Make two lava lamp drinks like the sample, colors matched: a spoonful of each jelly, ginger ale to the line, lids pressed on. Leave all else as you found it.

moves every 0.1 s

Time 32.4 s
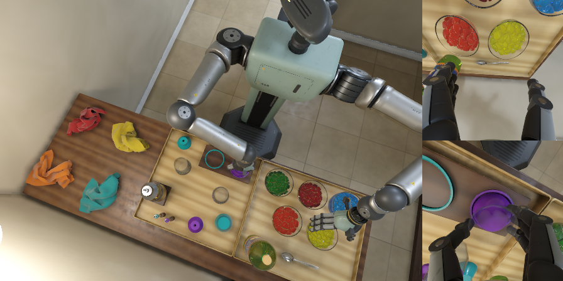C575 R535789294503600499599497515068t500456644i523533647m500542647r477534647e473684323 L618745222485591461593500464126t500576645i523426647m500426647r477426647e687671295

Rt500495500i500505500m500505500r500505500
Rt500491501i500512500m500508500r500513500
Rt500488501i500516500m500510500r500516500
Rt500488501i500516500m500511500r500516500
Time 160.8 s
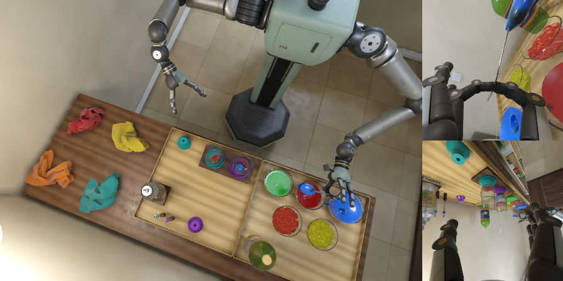C575 R474737359546561435582500557126t500424645i523574647m500574647r477574647e462705478 L627759254460502408468594515000t500509627i523423645m500496628r477423645e715720350

L434488514500511500500e481509482
L434488513501511500500
L434489513501511500500
L435489514501510500500
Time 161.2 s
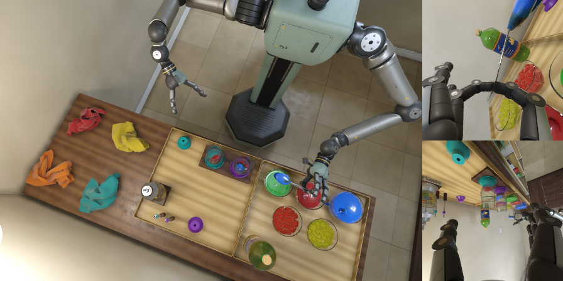C575 R474737359546561435582500557126t500424645i523574647m500574647r477574647e462705478 L598755260446503416472594521000t500509627i523423645m500496628r477423645e706725343

L434489514501510500500e470510479
L435488513500511500500e468507478
L436489513500511500500e466507480
L435489513501511500500e463506480
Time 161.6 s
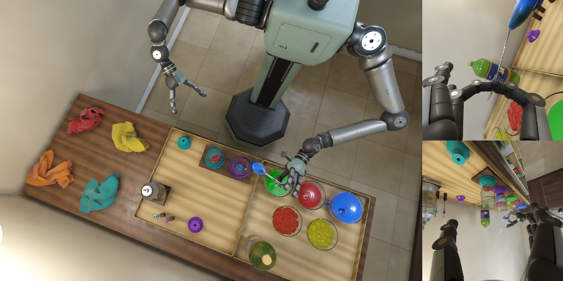C575 R474737359546561435582500557126t500424645i523574647m500574647r477574647e462706478 L569750266434503425476594525000t500509627i523423645m500496628r477423645e692729334

L435488513501511500500e461505481
L434488514501511500500e458504482
L435488514501510500500e456502483
L436488513500510500500e454500485
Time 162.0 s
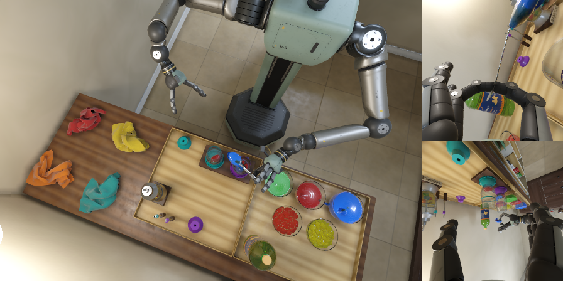C575 R474737359546561435582500557126t500424645i523574647m500574647r477574647e462706478 L540745273423504436481594529000t500509627i523423645m500496628r477423645e674731327

L438486512498510498500e454496486
L453480510489508492500
L470475508479506485500
L482470510468504478500
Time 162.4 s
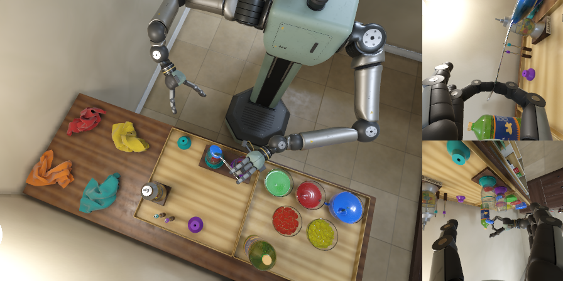C575 R473737359546561435582500557126t500424645i523574647m500574647r477574647e462706478 L520737277417504444499600508000t500509627i523423645m500496628r477423645e658726322

L489467514461502475500e487465486
L487469521457502473500e485462487
L482473527457503472500e480464489
L476482533458504472500e474467492
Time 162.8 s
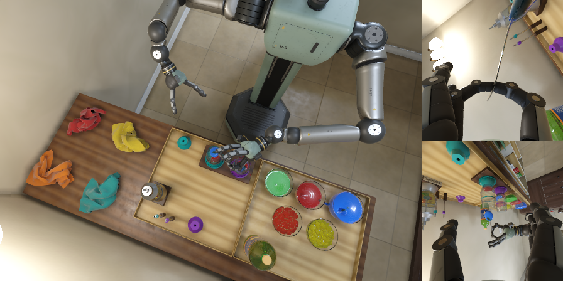C575 R474737359546561435582500557126t500424645i523574647m500574647r477574647e462706478 L513725287416500446534578447000t500509627i523423645m500496628r477423645e652711317

L473488538459504472500e467468494
L473494539461503472500e464469497
L473500539462502472500e459467501
L474506538463501472500e455469505
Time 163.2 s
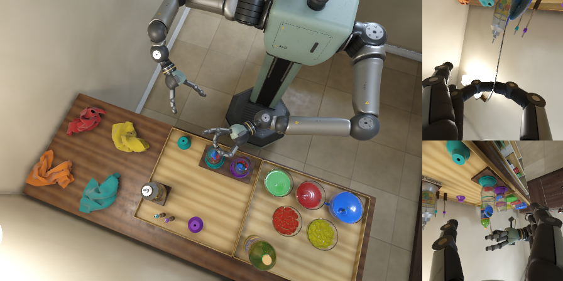C575 R474737359546561435582500557126t500424645i523574647m500574647r477574647e462706478 L501724304414503448551517416000t500509627i523423645m500496628r477423645e637697316

L476510536465500474500e453472509
L482511527473500480500
L489514518482500486500
L496535508491499492500
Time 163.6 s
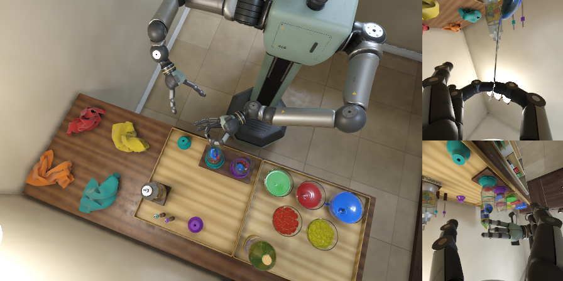C575 R473737359546561435582500557126t500424645i523574647m500574647r477574647e462706478 L494731315416506446550472418000t500509627i523423645m500496628r477423645e621688320

L502542504497500498500
L510472506496503507500e499479502
L515405508494504512500e520447498
L506474504499501503500e505487500
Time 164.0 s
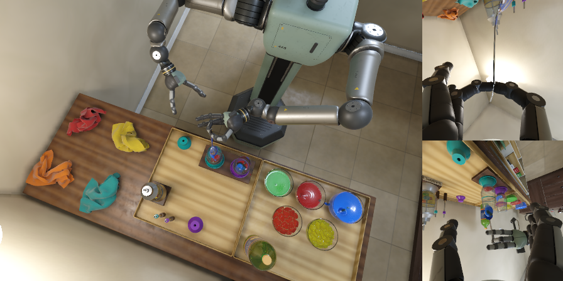C575 R474737359546561435582500557126t500424645i523574647m500574647r477574647e462705478 L497716316414495449550472418000t500509627i523423645m500496628r477423645e620679321

L493578497505497491500e480546504
L489559495505497491500
L494482497502499497500
L501462500
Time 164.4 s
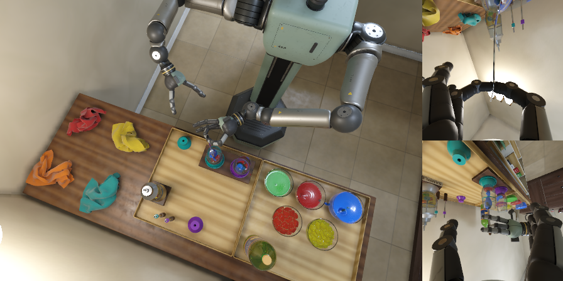C575 R473738359546561435582499557126t500424645i523574647m500574647r477574647e462705478 L493731314416507446550471418000t500509627i523423645m500496628r477423645e618689321

L505481503
L504496502
hold
hold
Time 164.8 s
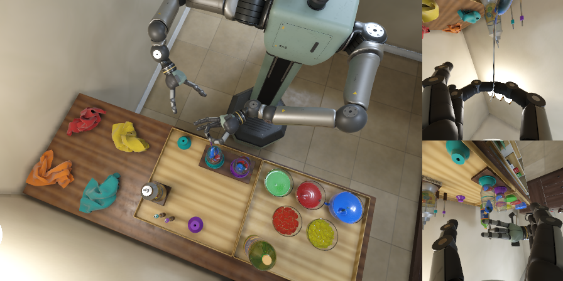C575 R474737359546561435582500557126t500424645i523574647m500574647r477574647e462706478 L494729315416507446550471418000t500509627i523423645m500496628r477423645e620688320

hold
L502500501
hold
hold
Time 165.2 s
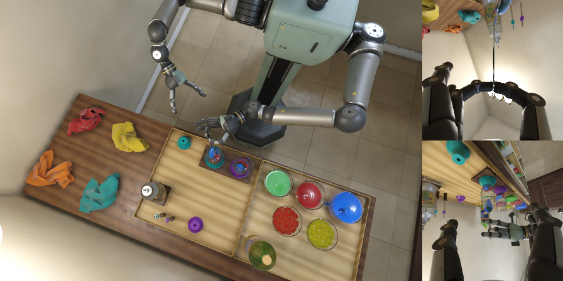C575 R474737359546561435582500557126t500424645i523574647m500574647r477574647e462706478 L494729315416507446550471418000t500509627i523423645m500496628r477423645e620688320

hold
hold
hold
hold
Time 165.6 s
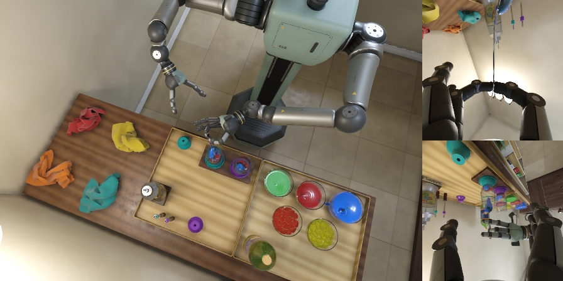C575 R474737359546561435582500557126t500424645i523574647m500574647r477574647e462706478 L494729315416507446550471418000t500509627i523423645m500496628r477423645e620688320

hold
hold
hold
hold
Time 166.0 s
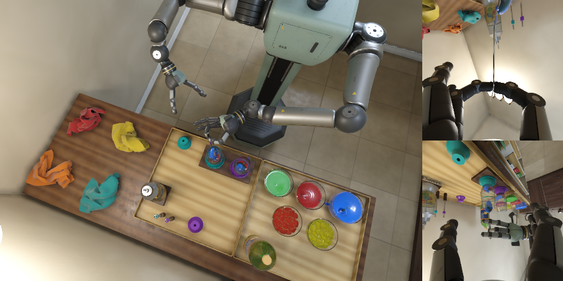C575 R474737359546561435582500557126t500424645i523574647m500574647r477574647e462706478 L494729315416507446550471418000t500509627i523423645m500496628r477423645e620688320

hold
Lm500530472
hold
hold
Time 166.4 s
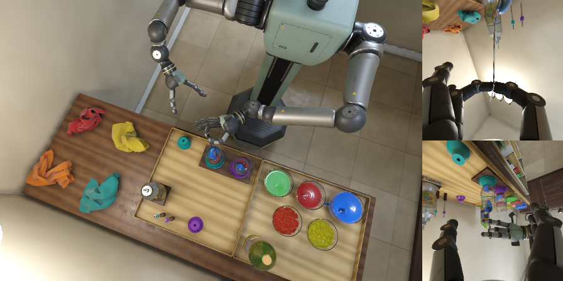C575 R474737359546561435582500557126t500424645i523574647m500574647r477574647e462706478 L494729315416507446550471418000t500509627i523423645m500496628r477423645e620688320

L502529500499500499500
L504543501499500500500e480514506
L510474506496502506500e499478502
L514405508493503511500e521449497
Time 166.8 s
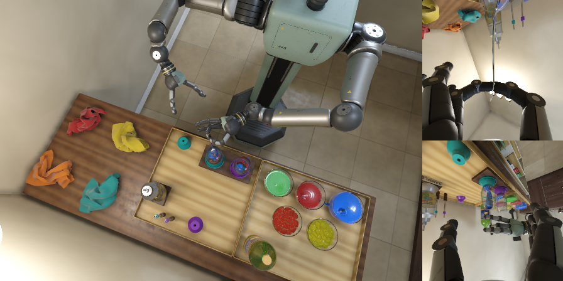C575 R473737359546561435582500557126t500424645i523574647m500574647r477574647e462706478 L495726315415500448550471419000t500509627i523423645m500496628r477423645e617686321

L506475503498500503500e504489499
L495570497504497493500e479541503
L498520500501500498500e493512502
L508428505495503508500e519463496
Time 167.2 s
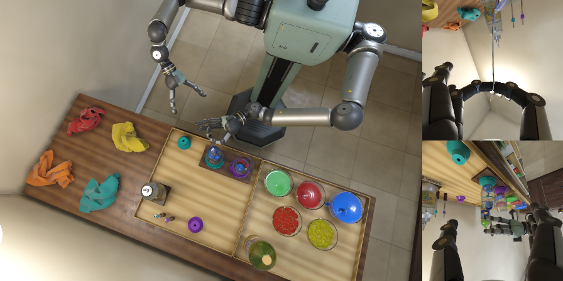C575 R473738359546561435582500557126t500424645i523574647m500574647r477574647e462706478 L495726315415499448550470419000t500509627i523423645m500496628r477423645e617686322

L505480502499500502500e505492499
L496569498505497492500e482539504
L499521501501500498500e493513501
L508428505495503508500e518463497
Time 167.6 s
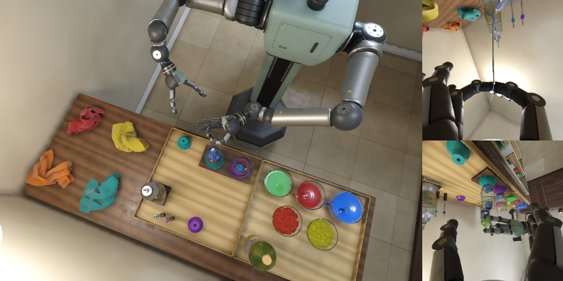C575 R473737359546561435582500557126t500424645i523574647m500574647r477574647e462706478 L495725315415499448550471419000t500509627i523423645m500496628r477423645e616686322

L505479502499501501500e507489499
L494578497505497491500e480546503
L491557496505497492500e488540500
L495484498e510500496
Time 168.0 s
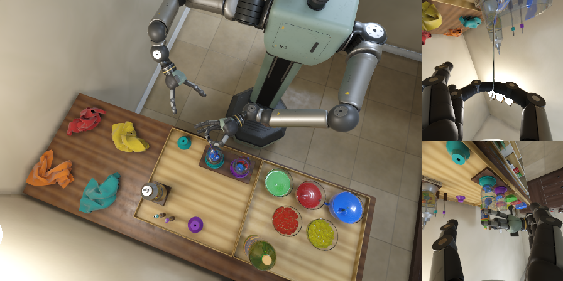C575 R473737359546561435582500557126t500424645i523574647m500574647r477574647e462706478 L493736314416507446550470419000t500509627i523423645m500496628r477423645e616690322

L501464500
L504484503
hold
hold
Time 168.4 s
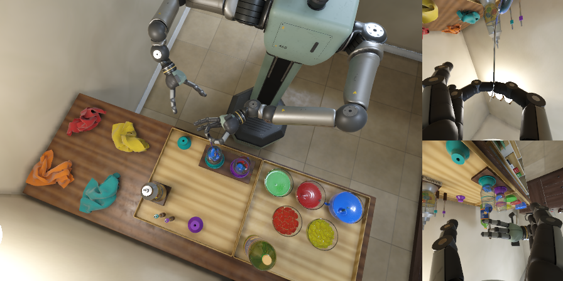C575 R474737359546561435582500557126t500424645i523574647m500574647r477574647e462706478 L494729315416507446550470419000t500509627i523423645m500496628r477423645e620687320

hold
hold
hold
hold
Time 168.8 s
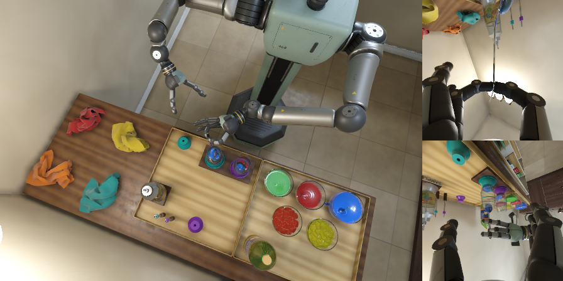C575 R474737359546561435582500557126t500424645i523574647m500574647r477574647e462706478 L494729315416507446550470419000t500509627i523423645m500496628r477423645e620687320

hold
hold
hold
hold
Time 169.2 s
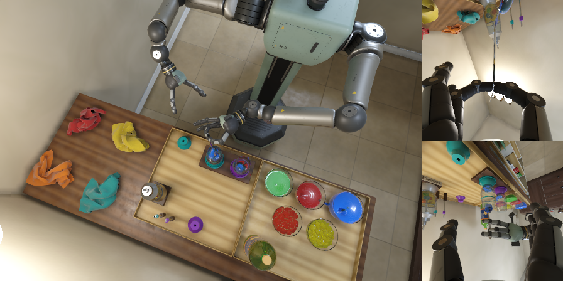C575 R474737359546561435582500557126t500424645i523574647m500574647r477574647e462706478 L494729314416507446550470419000t500509627i523423645m500496628r477423645e620687320

hold
hold
hold
L507494494507500505500
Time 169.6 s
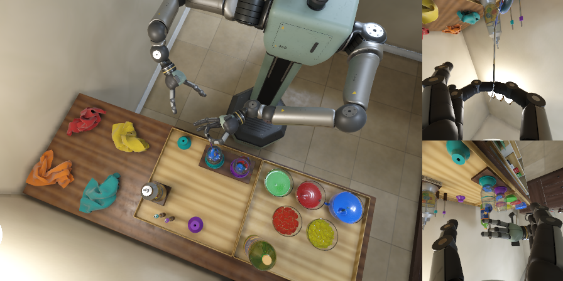C575 R474737359546561435582500557126t500424645i523574647m500574647r477574647e462706478 L494729314416507446550470419000t500509627i523423645m500496628r477423645e620687320

L513489486516500512500
L522485474526500521500
L529484466535500528500e545529490
L533488461539499531500e545532494
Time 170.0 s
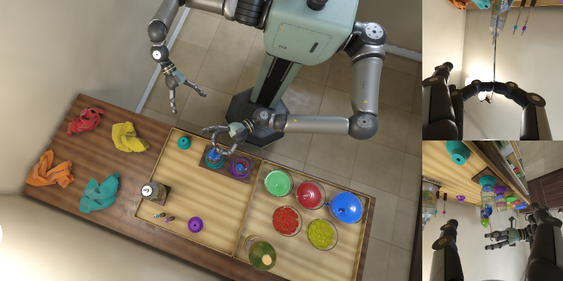C575 R474737359546561435582500557126t500424645i523574647m500574647r477574647e462706478 L503723302415503448551526418000t500509627i523423645m500496628r477423645e635696316

L532494460540498531500e540534499
L530502461541497530500e535535503
L529509464542497530500e529536506
L525518469542497529500e524537509
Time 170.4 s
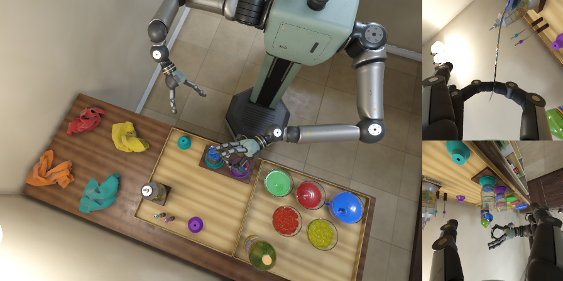C575 R474737359546561435582500557126t500424645i523574647m500574647r477574647e462706478 L514724287416500446533580450000t500509627i523423645m500496628r477423645e651710316

L522525474543497528500e517537511
L517531481544498528500e512537513
L514533487541497527500e508534514
L521532487532494522500e510529514
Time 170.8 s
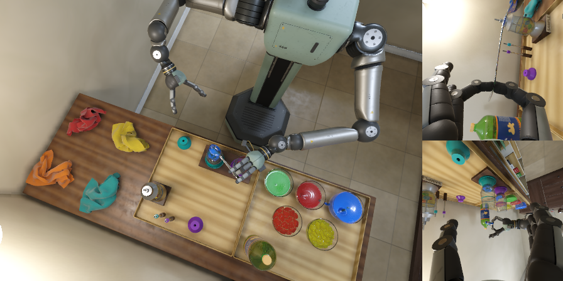C575 R474737359546561435582500557126t500424645i523574647m500574647r477574647e462706478 L522739276418504443492598518000t500509627i523423645m500496628r477423645e658726322

L532525484522491515500e516520512
L545518478512488507500e522512510
L553514473504486502500e525506508
L556512470501485500500e524504508
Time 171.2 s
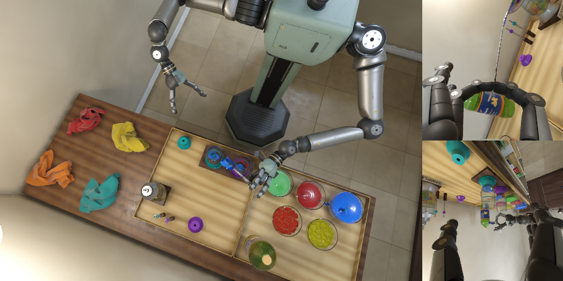C575 R474737359546561435582500557126t500424645i523574647m500574647r477574647e462706478 L542748265429507430479593530000t500509627i523423645m500496628r477423645e668732326

L557513469501484500500e522503508
L556512470501484500500e519502507
L556513470501484500500e517502507
L556512469501484500500e515502507
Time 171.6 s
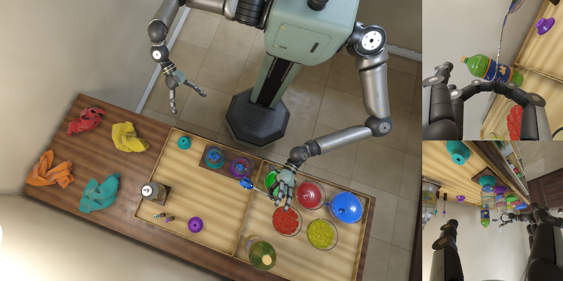C575 R474737359546561435582500557126t500424645i523574647m500574647r477574647e462706478 L566754250448508415472593526000t500509627i523423645m500496628r477423645e677733329

L556512469501484500500e512501506
L557513469501485500500e511501506
L558513469501484500500e509501505
L557513469501484500500e506501504
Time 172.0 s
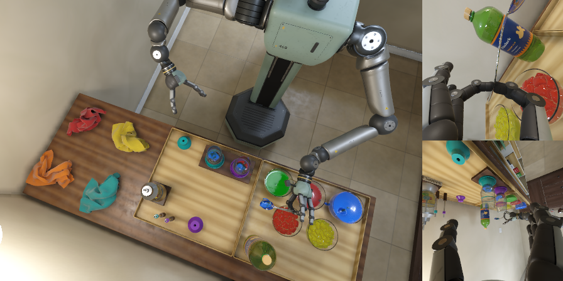C575 R474737359546561435582500557126t500424645i523574647m500574647r477574647e462705478 L590760235469510406467592521000t500509627i523423645m500496628r477423645e683733332

L554513470502485499500e504501502
L546511476507488496500e508495501
L538512484514490492500
L525509493519494489500
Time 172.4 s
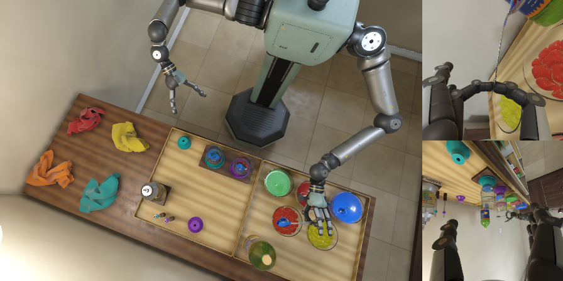C575 R474737359546561435582500557126t500424645i523574647m500574647r477574647e462706478 L608766225486526404472592528000t500509627i523423645m500496628r477423645e686731332

L515509498523497486500e500503502
L510506500522499487500e491513503
L507507502518500490500e485513500
L505504501511500494500
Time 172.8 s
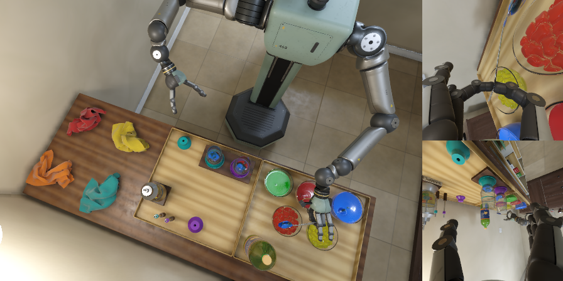C575 R474737359546561435582500557126t500424645i523574647m500574647r477574647e462705478 L612770225495552415487584553000t500509627i523423645m500496628r477423645e685734333

hold
hold
hold
hold
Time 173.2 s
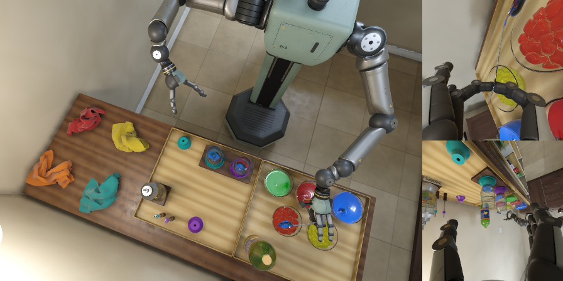C575 R474737359546561435582500557126t500424645i523574647m500574647r477574647e462705478 L613770225495554416488583554000t500509627i523423645m500496628r477423645e683734333

hold
hold
L501498501
hold
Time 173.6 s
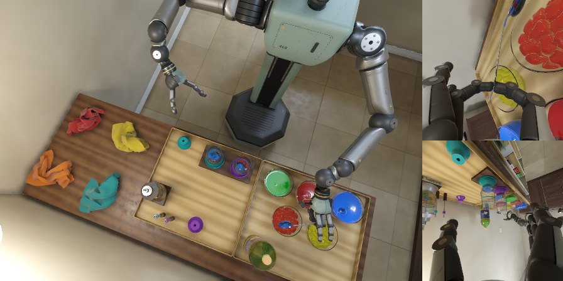C575 R474737359546561435582500557126t500424645i523574647m500574647r477574647e462705478 L613770225495554416488583554000t500509627i523423645m500496628r477423645e683734333

hold
hold
L503496501499501495500
L505492501496502488500
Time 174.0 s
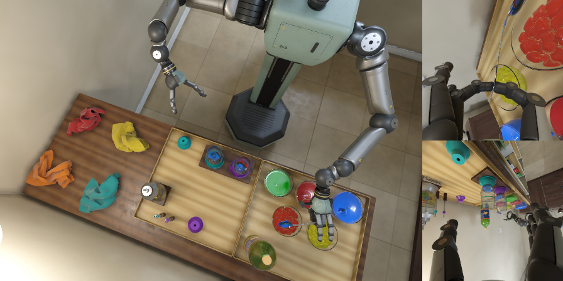C575 R474737359546561435582500557126t500424645i523574647m500574647r477574647e462705478 L613769225497553415493584553000t500509627i523423645m500496628r477423645e684734333

L507487501493503480500
L507484501491504474500
L504483502490504470500
L502485504490504469500e494466482
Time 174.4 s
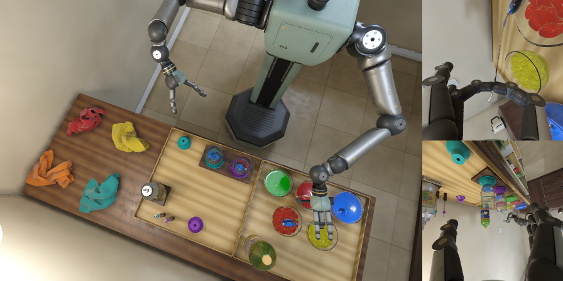C575 R474737359546561435582500557126t500424645i523574647m500574647r477574647e462705478 L615762225511539408531586540000t500509627i523423645m500496628r477423645e684725328

L499489505491504471500
L498495505492504474500
L497507505494503479500
L498516504496501485500
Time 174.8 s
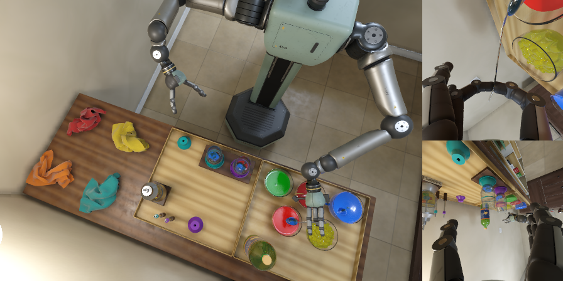C575 R474737359546561435582500557126t500424645i523574647m500574647r477574647e462706478 L614762227517522404561574528000t500509627i523423645m500496628r477423645e679712321

L497522503498500491500
L497524502500500495500
L497521500501500500500
L497518498501500505500
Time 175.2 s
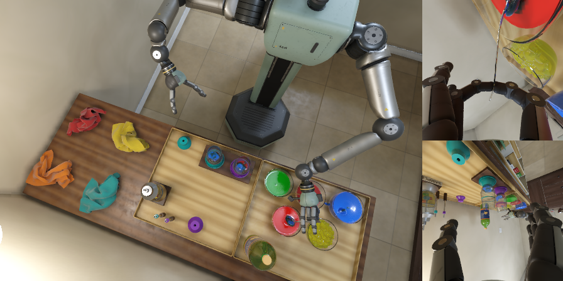C575 R474737359546561435582500557126t500424645i523574647m500574647r477574647e462706478 L612771226518521404565571527000t500509627i523423645m500496628r477423645e672714320

L497513496501500510500
L498512496501500511500
L497509496500500511500
L496507497500500510500
